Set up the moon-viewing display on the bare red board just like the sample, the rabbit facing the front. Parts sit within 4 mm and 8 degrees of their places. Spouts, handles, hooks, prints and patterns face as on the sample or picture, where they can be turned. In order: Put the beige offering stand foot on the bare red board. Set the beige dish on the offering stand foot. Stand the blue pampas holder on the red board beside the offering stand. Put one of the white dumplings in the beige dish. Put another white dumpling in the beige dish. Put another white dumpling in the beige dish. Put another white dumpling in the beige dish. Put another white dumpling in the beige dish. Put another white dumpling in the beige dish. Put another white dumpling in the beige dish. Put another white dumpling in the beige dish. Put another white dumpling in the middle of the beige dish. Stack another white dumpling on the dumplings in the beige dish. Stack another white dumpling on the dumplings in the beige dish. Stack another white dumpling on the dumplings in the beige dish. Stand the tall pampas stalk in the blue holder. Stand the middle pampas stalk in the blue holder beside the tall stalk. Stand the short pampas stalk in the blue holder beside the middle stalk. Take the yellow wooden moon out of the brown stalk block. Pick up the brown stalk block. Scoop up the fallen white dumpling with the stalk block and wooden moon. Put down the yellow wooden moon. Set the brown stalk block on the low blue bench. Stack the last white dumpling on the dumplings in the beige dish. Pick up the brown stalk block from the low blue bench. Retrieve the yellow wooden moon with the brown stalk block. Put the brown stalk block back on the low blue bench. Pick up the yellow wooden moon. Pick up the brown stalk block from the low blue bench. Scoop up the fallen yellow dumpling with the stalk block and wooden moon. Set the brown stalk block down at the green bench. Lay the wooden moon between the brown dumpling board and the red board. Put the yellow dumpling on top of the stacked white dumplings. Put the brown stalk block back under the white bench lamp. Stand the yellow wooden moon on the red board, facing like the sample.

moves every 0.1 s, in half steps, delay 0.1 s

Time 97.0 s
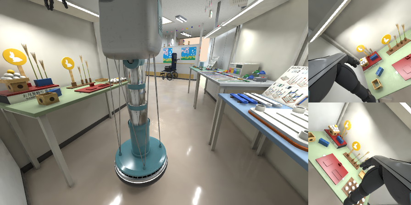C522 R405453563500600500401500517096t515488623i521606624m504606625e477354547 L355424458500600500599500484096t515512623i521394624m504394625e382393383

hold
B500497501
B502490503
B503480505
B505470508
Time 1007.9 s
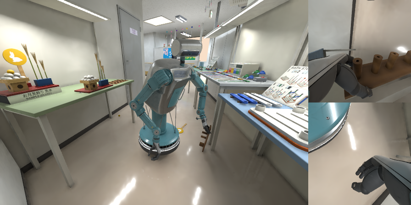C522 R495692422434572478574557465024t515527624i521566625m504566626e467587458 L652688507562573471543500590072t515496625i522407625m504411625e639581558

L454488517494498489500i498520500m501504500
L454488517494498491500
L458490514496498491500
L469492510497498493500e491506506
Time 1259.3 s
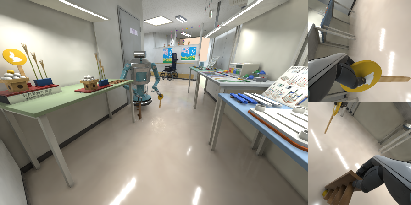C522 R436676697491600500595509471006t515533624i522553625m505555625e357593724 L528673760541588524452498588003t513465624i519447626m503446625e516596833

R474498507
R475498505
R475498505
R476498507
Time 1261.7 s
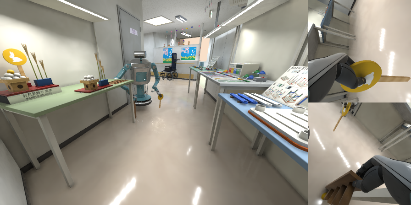C522 R411676703491600500595509471006t515533624i522553625m505555625e337585729 L528673760541588524452498588003t513465624i519447626m503446625e516596833

hold
hold
R504488499
R511476496
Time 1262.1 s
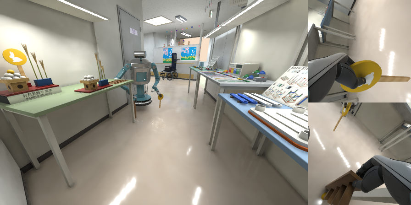C522 R411676703491600500595509471006t515533624i522553625m505555625e337584729 L528673760541588524452498588003t513465624i519447626m503446625e516596833

R515470495
R517468495
R515468495500502500500
R515468495500506500500
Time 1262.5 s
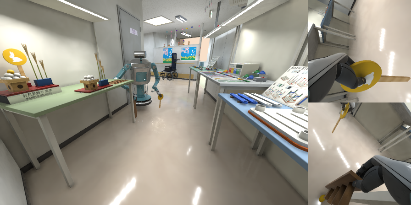C522 R414670702491600500595509471006t515533624i522553625m505555625e336584728 L528673760541588524452498588003t513465624i519447626m503446625e516596833

R511474494502516500500e500500502
R506480491502524500500
R500486488500532502500
R498490489500538502500
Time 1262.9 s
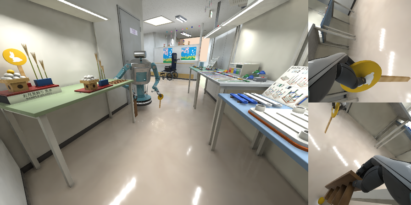C522 R416665701491600502591509459006t515533624i522553625m505555625e336584729 L528673760541588524452498588003t513465624i519447626m503446625e516596833

R498492489500540500500
R496494489500540500500
R496494489500538500500
R496494489500538502500
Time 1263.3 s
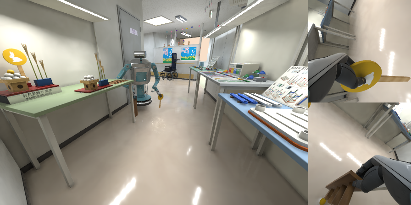C522 R415664699492600505575509435006t515533624i522553625m505555625e337588736 L528673760541588524452498588003t513465624i519447626m503446625e516596833

R496496489500540502500
R494496489500540502500
R494496489500538500500
R494494489500538500500
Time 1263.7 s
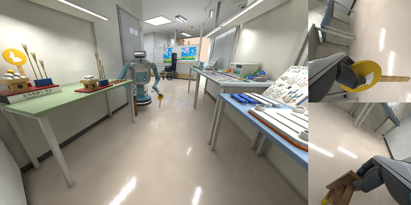C522 R414663696493599507553510416006t515533624i522553625m505555625e340593743 L528673760541588524452498588003t513465624i519447626m503446625e516596833

R496494491502540502500
R496494491502540502500
R496496491502538500500e525518515
R496496491500538500500e526516513
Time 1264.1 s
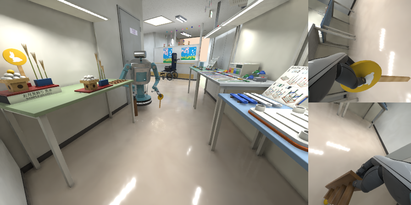C522 R413662694495599510527511404006t515533624i522553625m505555625e345597748 L528673760541588524452498588003t513465624i519447626m503446625e516596833

R496496491500540500500
R495496493502540500500
R495498495504538501500
R495498497504538501500
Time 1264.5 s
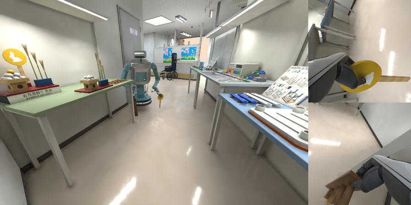C522 R412662692499599512498512401006t515533624i522553625m505555625e352601752 L528673760541588524452498588003t513465624i519447626m503446625e516596833

R494498499504538501500
R494496501504538499500m500492496
R495498503506538499500
R495500505509538498500
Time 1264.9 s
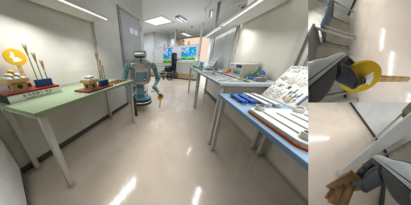C522 R411662693503599515471515406006t515533624i522553625m505555625e359604755 L528673760541588524452498588003t513465624i519447626m503446625e516596833

R496500509509538496500e527508506
R497500516511538496500 Lt503477491
R497502524513536495500
R496504532516534491500
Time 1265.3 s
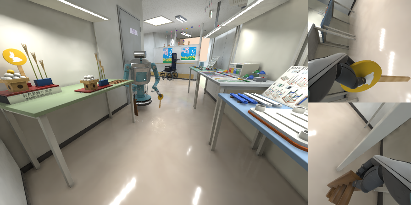C522 R411662695511597520446523419006t515533624i522553625m505555625e365606757 L528673760541588524452498588003t514465624i519447626m503446625e516596833

R494506538516534489500e500500512
R496508538517534487500e492498509
R494510538515534487500e496498520
R494512538513534484500e493498525
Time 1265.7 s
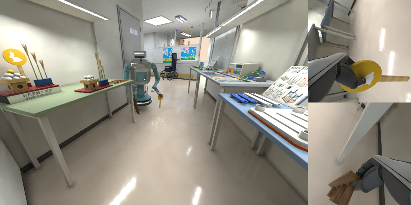C522 R410664703525593527431537438006t515533624i522553625m505555625e366606760 L528673760541588524452498588003t514465624i519447626m503446625e516596833

R494514538511534484500e485496524
R494516538511534484500e488496530
R494516540512534482500e489494535
R496516540510534482500e480492531
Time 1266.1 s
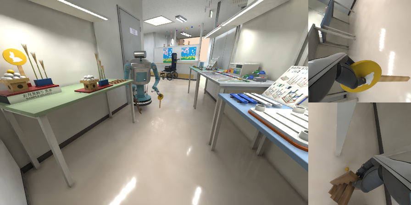C522 R410667711542587526423549460007t515532624i522553625m505554624e364605766 L528673760541588524452498588003t514465624i519447626m503446625e516596833

R494516540510534482500e481490535
R494518540508532481500e487488544
R496520540504534480500e479484543
R496524542502534480500e475482542
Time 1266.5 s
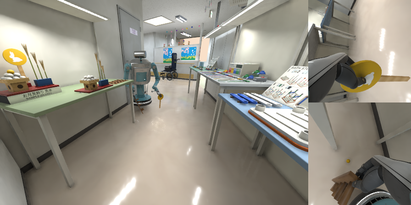C522 R409671720559579518423561483007t515532624i522552625m505554624e361603774 L528673760541588524452498588003t514465624i519447626m503446625e516596833

R496524542502534478500e484482550
R496524542502534478500e485480546
R496524540502532480500e478478536
R494522538502530482500m500494498e485480534
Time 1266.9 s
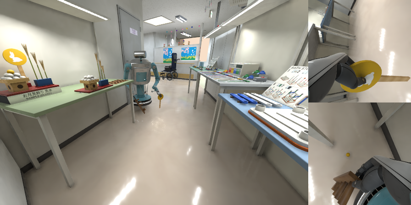C522 R409676728572569503431572503007t515531624i522552624m505554624e357599784 L528673760541588524452498588003t514465624i519447626m503446625e516596833

R496516530503522486500e496486530
R498508518502514490500e500490520
R500502508499508494500e500494510
Re497498504
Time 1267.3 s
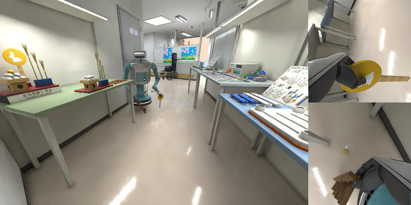C522 R409679733577563492438577513007t515531624i522552625m505554624e356596790 L528673760541588524452498588003t514465624i519447626m503446625e516596833

hold
hold
hold
hold
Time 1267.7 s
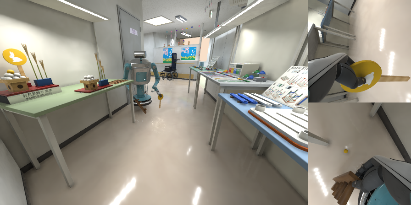C522 R409679733577563492438577513007t515531624i522552624m505554624e356596791 L528673760541588524452498588003t514465624i519447626m503446625e516596833

B500501498
B501503492
R500500500 B502505483
B504508474
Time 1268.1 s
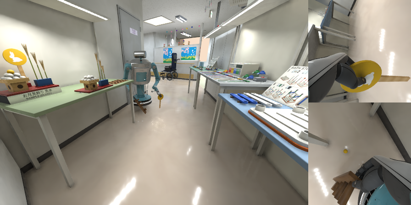C522 R408679733577563490438577514007t515531624i522552625m505554624e356596791 L528673758541588524454498589003t514465624i519447626m503446625e517596832

B505511466
B506514458
B506516450
B508518443
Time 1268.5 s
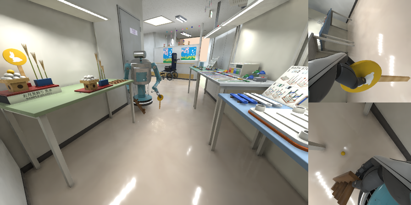C522 R404679735576563482440578521007t515531624i522552625m505554624e358596798 L525673746544588519464498593003t514465624i519447626m503446625e522596822

B509520437
B510522432
B510523427
B511524424
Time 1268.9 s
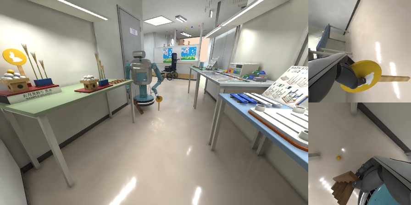C522 R397679739570563467446578533007t515531624i522552625m505554624e364596809 L518673727547588510483498599003t514465624i519447626m503446625e530596802

B511525422
B512525420
B512525419
B512525420
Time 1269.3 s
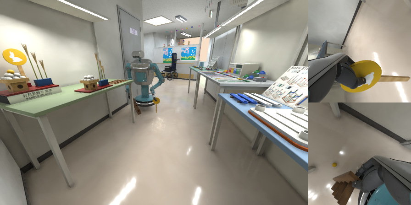C522 R389679747560563451455578545007t515531624i522552625m505554624e375596822 L504673705548588498508498600003t514465624i519447626m503446625e534596776

B511525422
B511524424
B510523427
Rt506533486i498478489m500495498 B510522432
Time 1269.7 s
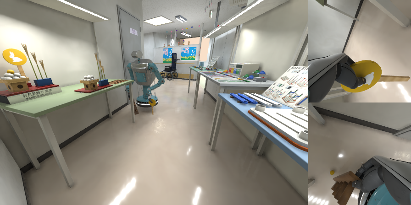C522 R384679755547563438467578554007t515531624i522552625m505554624e388596832 L486673687546588487531498595003t514465624i519447626m503446625e531596749

B509520437
B508518443
B507516450
Rt506533485i500479489 B506514457
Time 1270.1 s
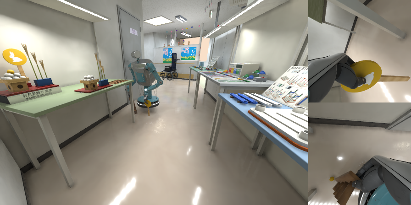C522 R382679762535563430478578559007t515532624i520553625m504554624e400596838 L469673677543588479548498588003t514465624i519447626m503446625e524596728

B504511465
B503508474
B502506482
B501503491
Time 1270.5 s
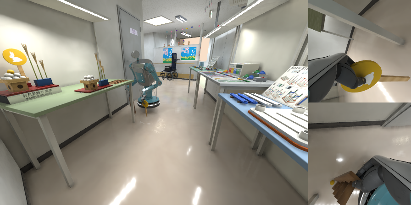C522 R381679767527563427484578561007t515532624i520553625m504554624e408596840 L459673673540588474557498582003t514465624i519447626m503446625e519596717

hold
hold
R502508498
R505518497496498501500e487502502
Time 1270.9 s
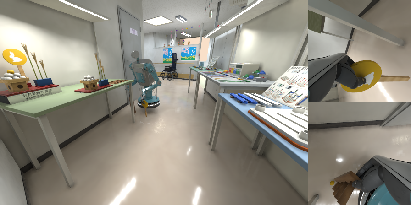C522 R381679767527563427484577561007t515532624i520553625m504554624e409596840 L458673672540588474557498582003t514465624i519447626m503446625e518596715

R505524497495498503500e478502506
R505526497493500505500t505533485e483502503
R507526495493500503500e495504495
R507526497495498503500e500506490
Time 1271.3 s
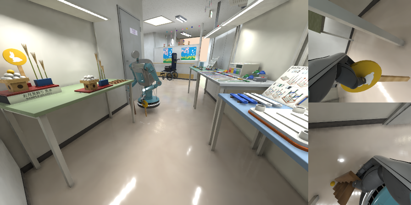C522 R382685766526562426482579559007t514532624i520553625m504554625e406597840 L458673672540588474557498582003t514465624i519447626m503446625e518596715

R507528497495498503500e500506490
R507528495495498503500e498506489
R506520489495500503500e494506489
R507514485496500501500e489506492
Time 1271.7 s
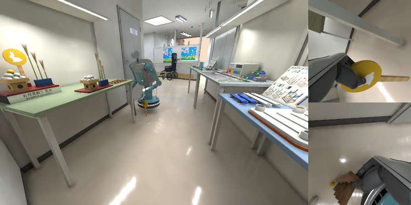C522 R383691765525561425479579557007t514532624i520553625m504554625e406598838 L458673672540588474557498582003t514465624i519447626m503446625e518596715

R507508487e487506495
R504502489e488504498
R502498490e492502498
R504498493e496502497
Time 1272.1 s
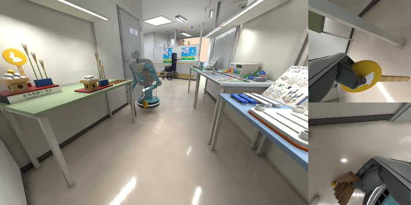C522 R385692762525560424479580556007t514532624i520553625m504554625e405599836 L458673672540588474557498582003t514465624i519447626m503446625e518596715

Re498502498
R500498498
hold
R500498502
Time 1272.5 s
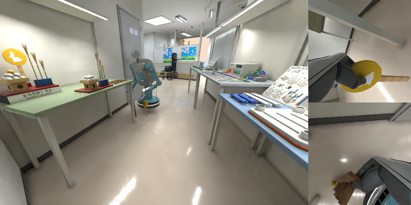C522 R385692761525560424479580556007t514532624i520553625m504554625e405599835 L458673672540588474557498582003t514465624i519447626m503446625e518596715

R500498502
hold
hold
hold
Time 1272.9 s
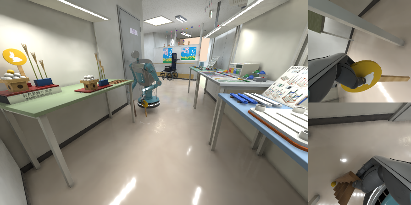C522 R385692762525560424479580556007t514532624i520553625m504554625e405599835 L458673672540588474557498582003t514465624i519447626m503446625e518596715

hold
B501502499
B502504499
B503507500
B504508500
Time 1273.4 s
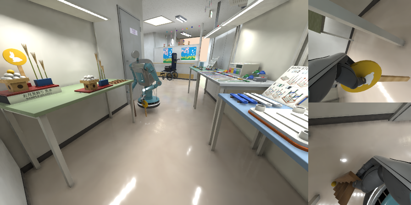C522 R385692761525560424479580556007t514532624i520553625m504554625e405599835 L458673672540588474558498582003t514465624i519447626m503446625e518596714

B505509500
B506511500
B506512500
R500498498 B507513500
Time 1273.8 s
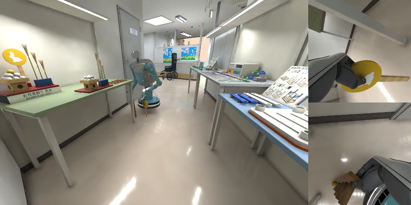C522 R386692756525560424479580556007t514532624i520553625m504554625e406599830 L460673667540588474558498582003t514465624i519447626m503446625e520596710

B507513500
B507514500
B507514500
B507513500
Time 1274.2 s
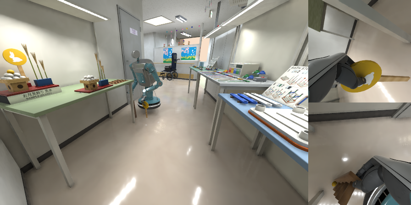C522 R389692750525560424479580556007t514532624i520553625m504554625e408599824 L462673661540588474558498582003t514465624i519447626m503446625e522596704

B506512500
B505511500
B505510500
B505509500
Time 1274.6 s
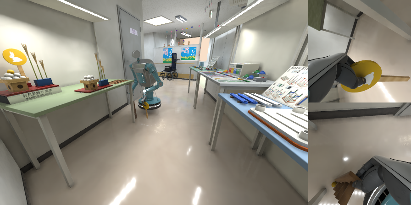C522 R391692744525560424479580556007t514532624i520553625m504554625e411599818 L464673655540588474558498582003t514465624i519447626m503446625e524596698

Rt505533485 B504507500
B502505500
B501503500
hold
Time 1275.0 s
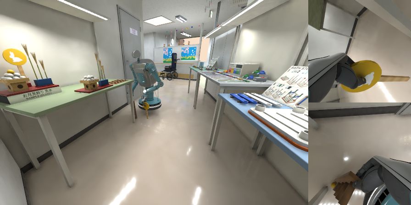C522 R392692741525560424479580556007t514532624i520553625m504554625e412599815 L465673652540588474558498582003t514465624i519447626m503446625e525596694

hold
hold
hold
hold
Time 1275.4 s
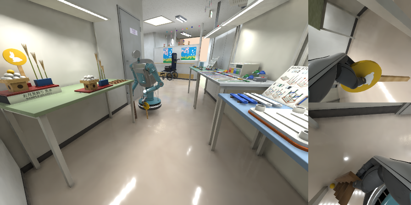C522 R392692740525560424479580556007t514532624i520553625m504555625e412599814 L465673651540588474558498582003t514465624i519447626m503446625e525596694

hold
hold
hold
R510498500498504498500
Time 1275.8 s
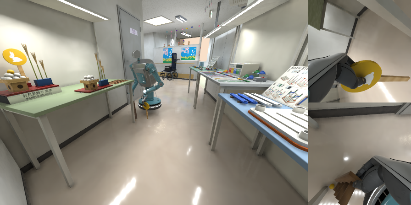C522 R392692740525560424479580556007t513532624i520553625m504555625e412599814 L465673651540588474558498582003t514465624i519447626m503446625e525596694

R519498498498510498500e512498500
R529496496498514498500e514496503
R532496494498514498500e511496504
R530498492498514498500e513498498
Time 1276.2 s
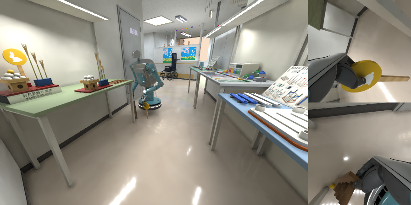C522 R395692740521560423483580558007t513532624i520553625m504555625e414599814 L465673651540588474558498582003t514465624i519447626m503446625e525596694

R525500489498510498500e511500494
R519500487498506498500e508502491
R509500487e504504491
R503500486e500504492
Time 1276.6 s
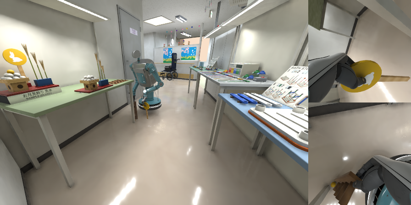C522 R400692738516560422488580559007t513532624i520553625m504555625e417599813 L465673651540588474558498582003t514465624i519447626m503446625e525596694

R500500488e499504494
R502498490e499504494
R502498492e499502496
R502498492e499502496
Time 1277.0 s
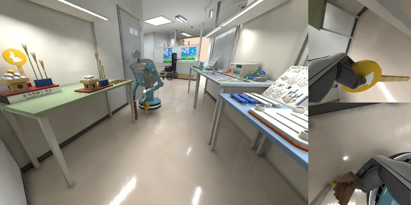C522 R401692735516561422488580559007t513532624i520553625m504555625e418600811 L465673651540588474558498582003t514465624i519447626m503446625e525596694

R501498494e498502498
R503498495e500502498
R503498495e500502498
R501498494e498502498
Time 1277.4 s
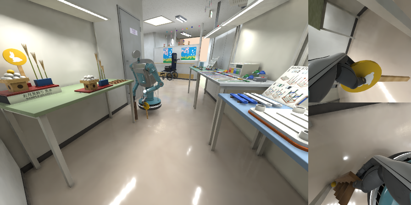C522 R401692734516561422488580559007t513532624i520553625m504555625e418600810 L465673651540588474558498582003t514465624i519447626m503446625e525596694

R501498496e498500498
R501500496e498500498
R501500496i500480490m500495498e498502498
R501500494e498502498
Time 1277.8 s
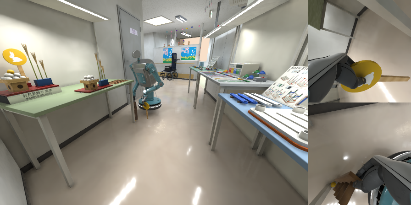C522 R401692733516560422488580559007t513532624i520553625m504555625e418600809 L465673651540588474558498582003t514465624i519447626m503446625e525596694

R501498494e500502498
hold
R500498498
hold
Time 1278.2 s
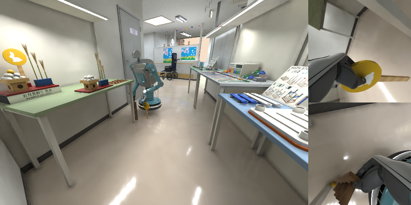C522 R402692732516560422488580559007t513532624i520553625m504555625e418601808 L465673651540588474558498582003t514465624i519447626m503446625e525596694

R501498496
Lt502478492m501507497
R501498496
hold
